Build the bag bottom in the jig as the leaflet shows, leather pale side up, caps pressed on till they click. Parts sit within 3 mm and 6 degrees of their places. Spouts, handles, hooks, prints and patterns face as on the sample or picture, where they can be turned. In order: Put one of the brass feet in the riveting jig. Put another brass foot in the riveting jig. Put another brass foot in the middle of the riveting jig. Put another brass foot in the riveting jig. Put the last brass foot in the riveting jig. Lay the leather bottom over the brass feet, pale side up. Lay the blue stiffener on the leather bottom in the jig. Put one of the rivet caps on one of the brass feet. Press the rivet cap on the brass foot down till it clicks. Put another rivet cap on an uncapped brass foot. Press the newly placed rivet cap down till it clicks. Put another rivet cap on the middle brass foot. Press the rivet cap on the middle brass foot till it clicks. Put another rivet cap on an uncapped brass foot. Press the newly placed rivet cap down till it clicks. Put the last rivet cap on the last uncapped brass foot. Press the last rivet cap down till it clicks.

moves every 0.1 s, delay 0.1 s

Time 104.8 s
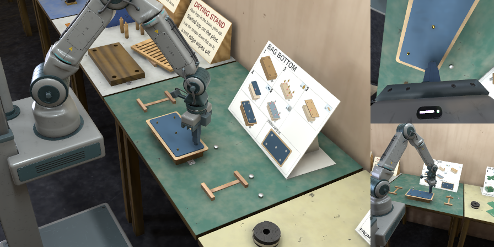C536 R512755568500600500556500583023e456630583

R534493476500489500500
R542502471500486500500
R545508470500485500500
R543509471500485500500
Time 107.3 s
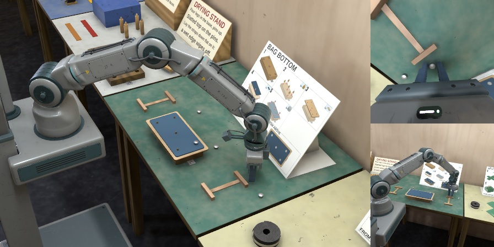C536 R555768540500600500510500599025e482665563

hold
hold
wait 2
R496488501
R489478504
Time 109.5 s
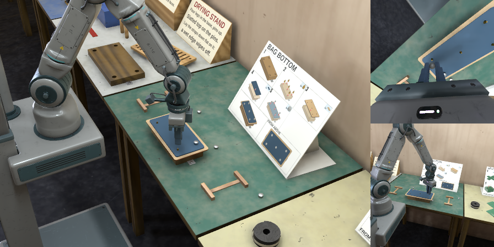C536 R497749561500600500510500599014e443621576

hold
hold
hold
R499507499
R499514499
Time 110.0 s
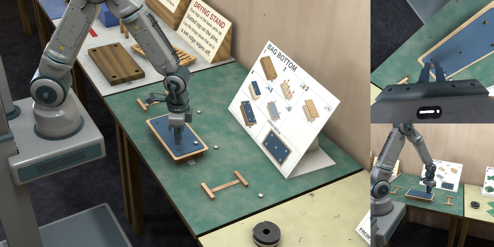C536 R496750561500600500510500599014e444621575

R500515499
R500512500
R500510500
R500509500500500500510
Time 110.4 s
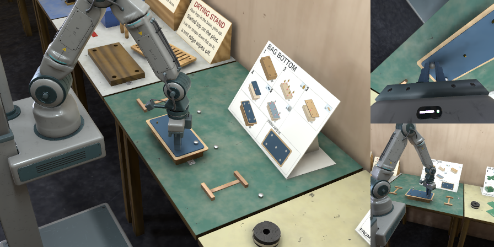C536 R496756561500600500510500599014e448624575

R500505500500500500509
hold
R500500500
R500499500
R500493500
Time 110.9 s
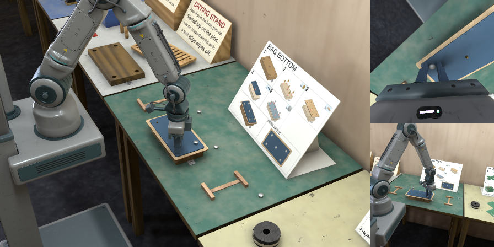C536 R496757561500600500510500599023e449624574

R500488500
R500490500
R500496501
hold
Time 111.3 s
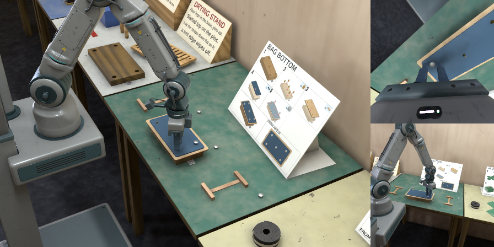C536 R496753561500600500510500599023e446623575

R500500500
R500500499500500500477
R500500500
hold
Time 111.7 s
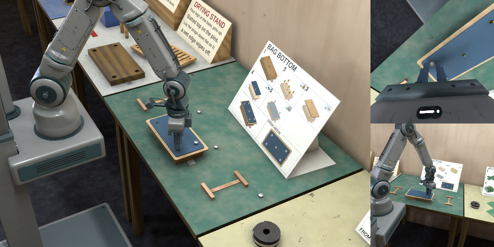C536 R496753561500600500510500599000e446623575

hold
R500501500
R500506500
R500511500
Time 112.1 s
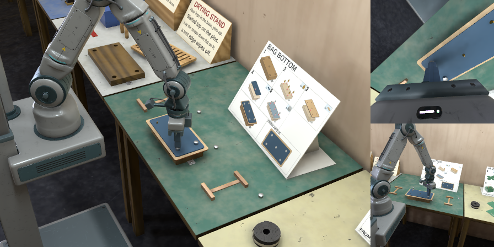C536 R496754561500600500510500599000e447623575

R500513500
R499516500
R499516500
hold
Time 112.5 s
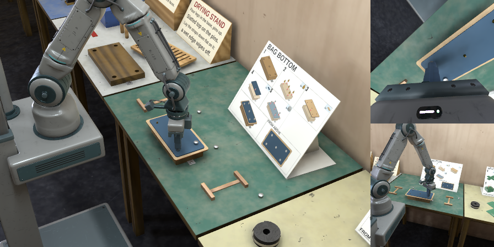C536 R496755561501600500510500599000e448624575

R499516500
hold
R500514499500500501510
R502504498500500501506
R507494495500500501534
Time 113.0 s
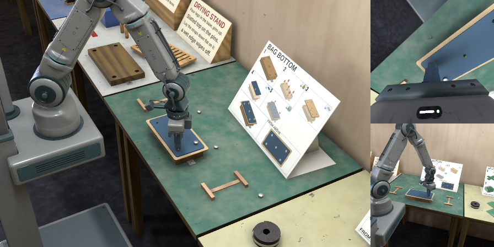C536 R496755561501600500510500599008e447624575

R522491484
R535494475
R543501470
R545505470
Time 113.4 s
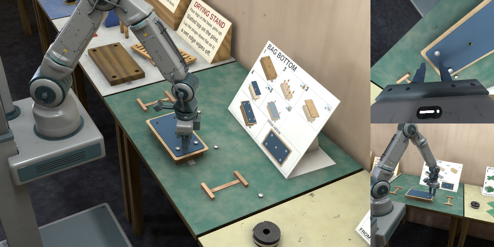C536 R507753553500600500510500599034e454628571

R544506471
R543506471
R544506470
R544507470
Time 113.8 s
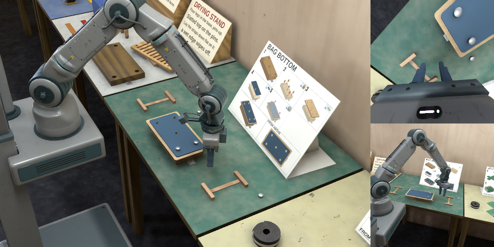C536 R526755540500600500510500599034e466640564

R544507470
R544507471
R543507471
R541506472
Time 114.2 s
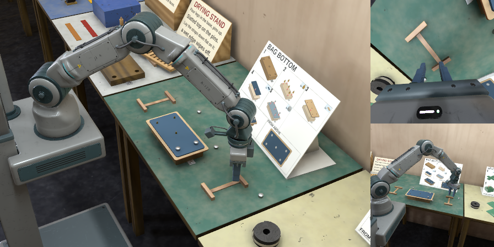C536 R545758527499600500510500599034e477657556

R533504478
R524503485
R513501492
R506501496
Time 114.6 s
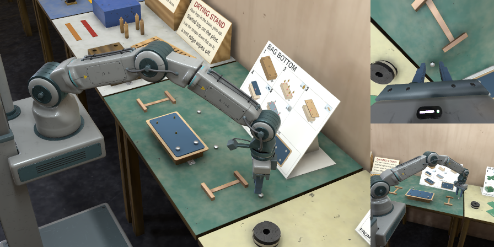C536 R558760518500600500510500599034e482672551

hold
hold
hold
hold
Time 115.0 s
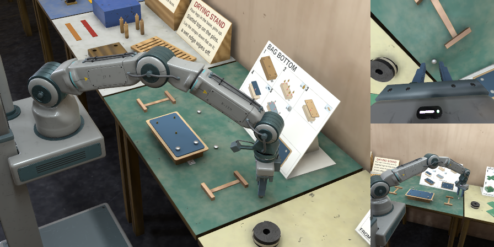C536 R559760517500600500510500599034e482672551

hold
R501508502500500500497
R502517504500500500491
R502520503
R501517501
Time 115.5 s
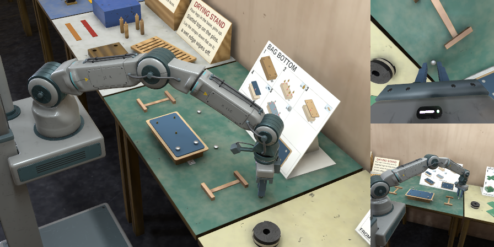C536 R559765519500600500510500599025e483676551

R500510500
hold
hold
R500500500500500500475
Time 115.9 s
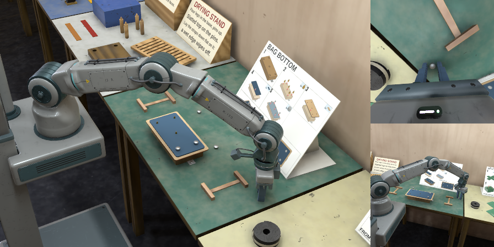C536 R559769519500600500510500599025e484677551

R500500500
hold
hold
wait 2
R496488504
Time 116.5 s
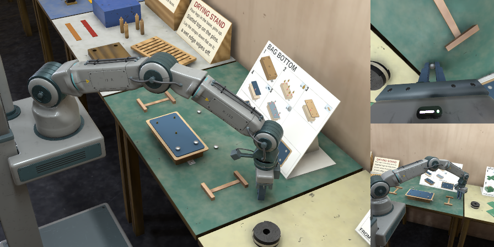C536 R559769519500600500510500599014e484677551

R490477510
R478477522
R467486532
R462489537
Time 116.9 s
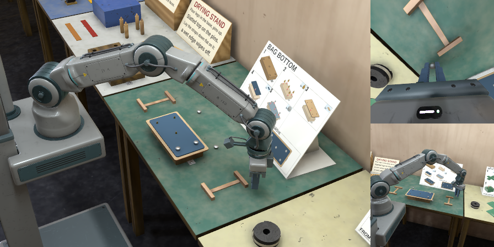C536 R551761527501600500510500599014e478660557

R461490538
R461491538
R461491538
R461490538
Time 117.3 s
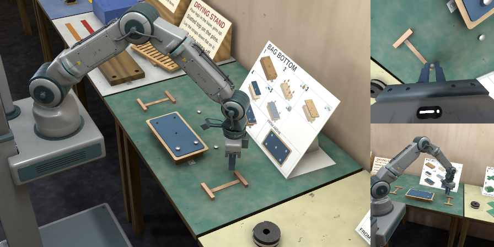C536 R536757542501600500510500599014e471646564

R461490538
R462491538
R462492537
R462493537
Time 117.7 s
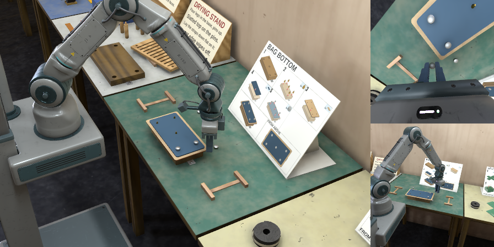C536 R518752561500600500510500599014e457630576

R461493538
R462493538
R463494536
R471496528
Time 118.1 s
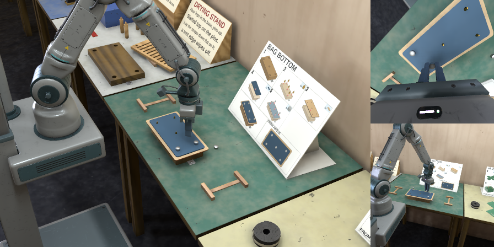C536 R501749577500600500511500599014e445622583

R480497519
R490499510
R496499505
hold
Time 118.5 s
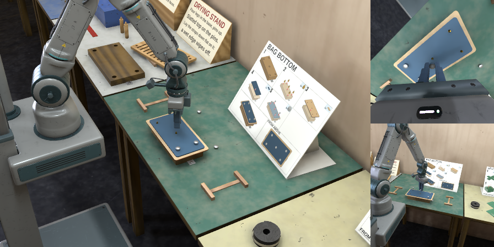C536 R495749583500600500510500599014e441620585

hold
hold
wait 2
R498508500
R497515500
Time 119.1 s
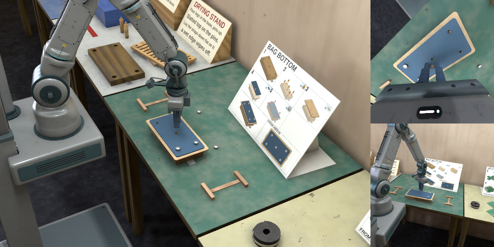C536 R495750583500600500510500599014e442620585

R498515500
R499512500
R500510500
R500509500500500500510
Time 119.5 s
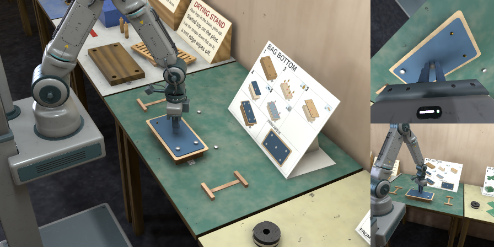C536 R494756583500600500510500599014e446623586

R500505500500500500509
R500502500
hold
R500499500
R500492500
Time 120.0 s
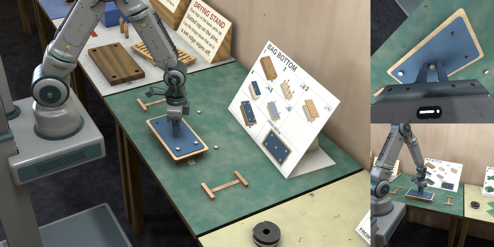C536 R494757583500600500510500599023e447624586

R500487500
R500490500
hold
hold
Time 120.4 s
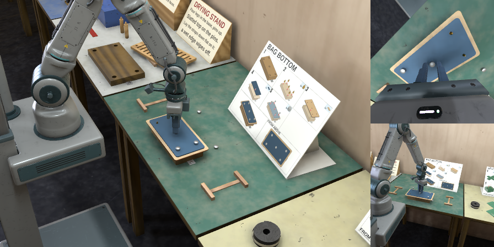C536 R495753583500600500510500599023e444622586

R500500500500500500477
hold
hold
hold
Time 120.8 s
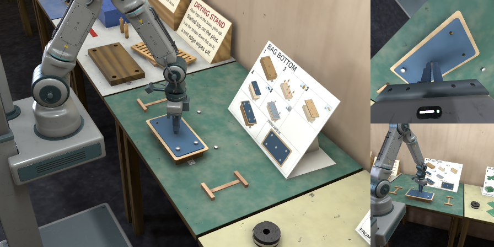C536 R495753583500600500510500599000e444622586

hold
R500505500
R500511500
R500514500
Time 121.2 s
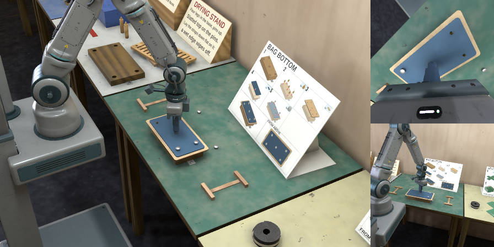C536 R495755583500600500510500599000e445622586

R500516500
R500517500
hold
hold
R502506499
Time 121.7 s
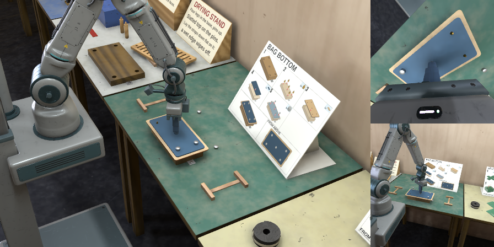C536 R494755583501600500510500599000e446623586

R507496499500500501518
R523491495
R538491492500501500525
R547497491
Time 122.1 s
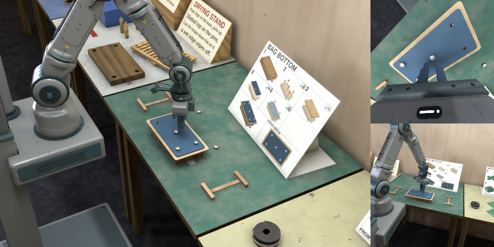C536 R504752581500600500511500599034e448624585

R548503491
R545510491
R541516491
R531517494
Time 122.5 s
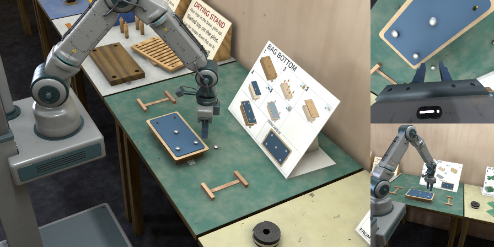C536 R521755578499600500511500599034e458631584

R519513497
R508508498
R503504499
R502501500
